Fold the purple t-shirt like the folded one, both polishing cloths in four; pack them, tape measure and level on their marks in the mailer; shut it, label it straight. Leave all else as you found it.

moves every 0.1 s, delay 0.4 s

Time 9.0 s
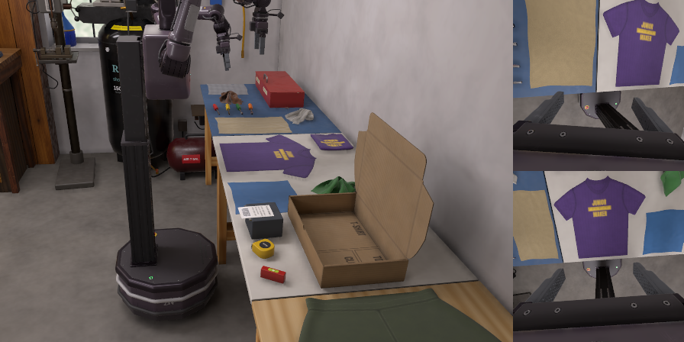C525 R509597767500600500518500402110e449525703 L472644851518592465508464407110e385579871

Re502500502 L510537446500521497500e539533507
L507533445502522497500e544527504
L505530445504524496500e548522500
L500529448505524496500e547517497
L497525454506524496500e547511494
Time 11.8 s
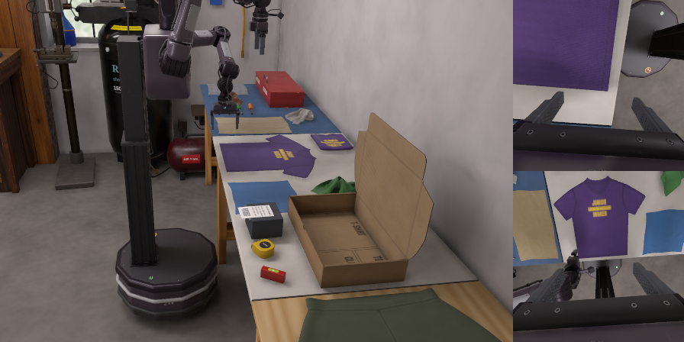C525 R509597767500600500518500402110e449525703 L471698792500600500402500482110e459598857

hold
R499501499500501500500
R500503499500503500500
R501504498501506500500
R501506498501508501500
R502509498501510501500
R503511498502513501500
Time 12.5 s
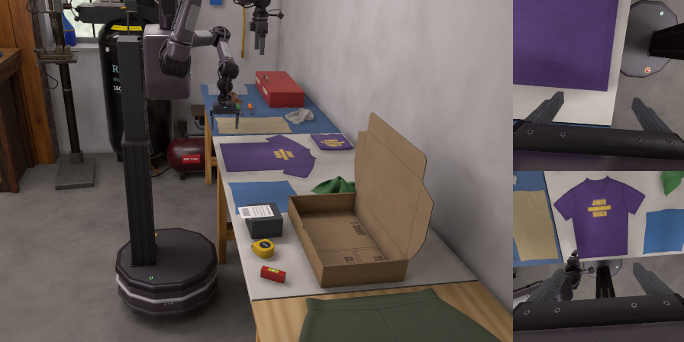C525 R510598767500600500516500401110e449525703 L470698792500600500402500482110e459599857

R503513497502515501500e511505496
R503516496502517502500e511505497
R503518496502520502500
R504519497502522502500
R503522496501524502500
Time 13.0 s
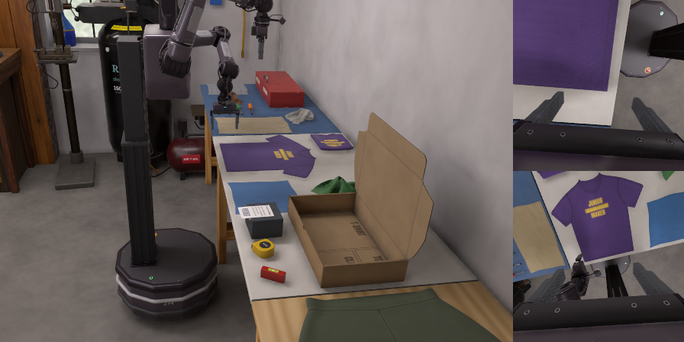C525 R511603766498600503494503400110e454526701 L471698792500600500402500482110e459599857

R503524495501526503500
R503525495501528503500e519509494
R503526493501529503500e519510494
R502527493501531504500e521512492
R500529492500533504500
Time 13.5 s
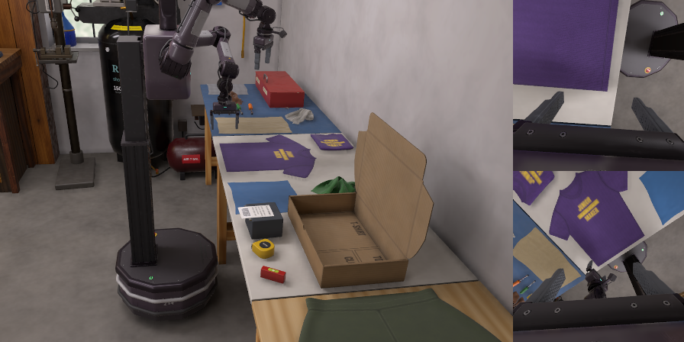C525 R514615765496600507452504412110e463530696 L471698792500600500402500482110e459599857

R500531491499534504500
R499531490499535504500
R498532490499537505500
R496532489499537505500e520519490
R495532487498538505500
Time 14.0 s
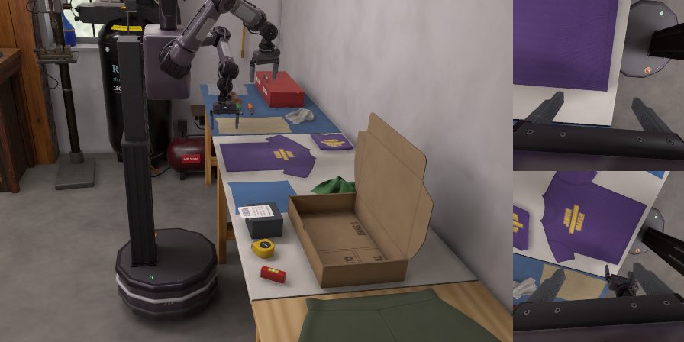C525 R515631761494599511410499456110e474537691 L470698792500600500402500482110e459599857

R494532486497539504500 L499499499
R493532486497539504500
R492531485497539505500
R491531484497539505500
R490530484497539504500
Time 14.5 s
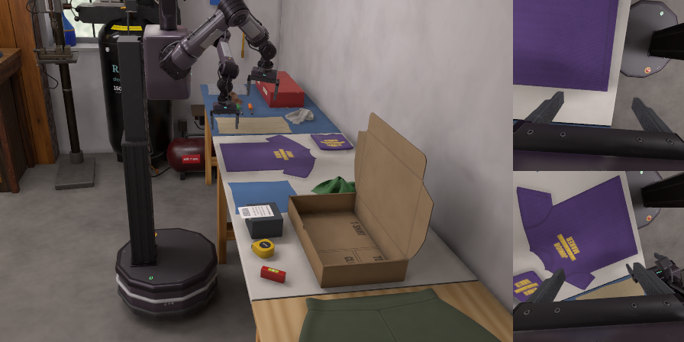C525 R513650755493599512404490527110e485547684 L470698792500600500402500482110e459599857

R488529483496538504500
R487528483496538504500
R487526482496538503500e510526487
R487524482496537502500e509527486
R487523482496535502500e507526488
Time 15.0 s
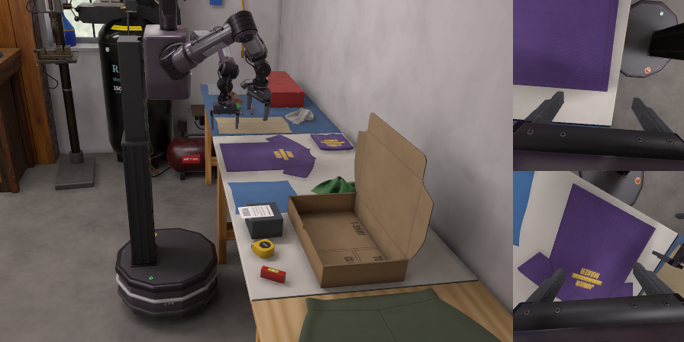C525 R508667747493599512449486585110e492560676 L471698792500600500402500482110e459599857

R486522482496534502500e506525489
R486521483496534502500e504522488
R486519483497532502500e502522489
R486517483497530501500e501521488
R486515484497529500500e501520490
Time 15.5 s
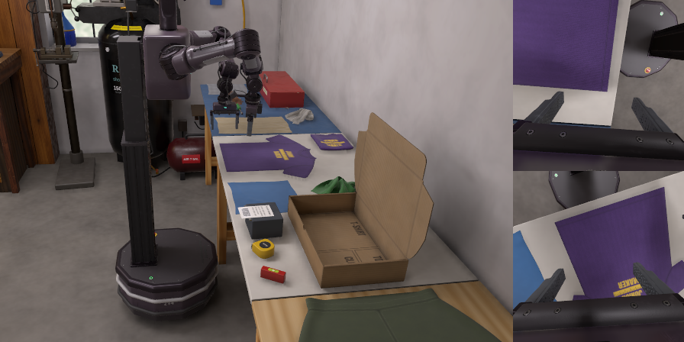C525 R501681738495599509517492598110e496574668 L471698792500600500402500482110e459599857

R487514484497528500500e500519491
R488512485497526500500e499516492
R488511486497524500500e498517491
R489509488498522500500e498515493
R490507489498519500500e498511492
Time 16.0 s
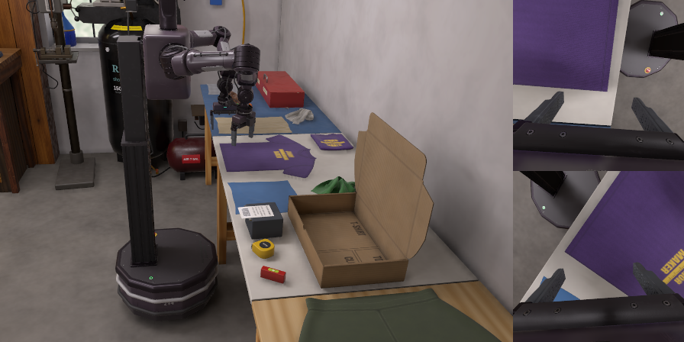C525 R493691729497600505569498573110e496585661 L471698792500600500402500482110e459598857

R490507489498517499500e498511494
R491507490498516499500e498511495
R493504492499514499500e498507495
R494503493499511500500e499507495
R495503494499509500500
